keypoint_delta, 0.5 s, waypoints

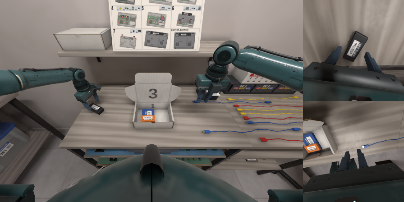R 238 328 338, 0 100 1, 100 0 0, 23. L -368 465 439, 1 100 0, -25 0 -97, 71. Base. Head 0 45. Camera 1321, 0 71 71, 100 0 0

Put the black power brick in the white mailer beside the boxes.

R500500500 L500511498484500504517501491 B500500500 E500500
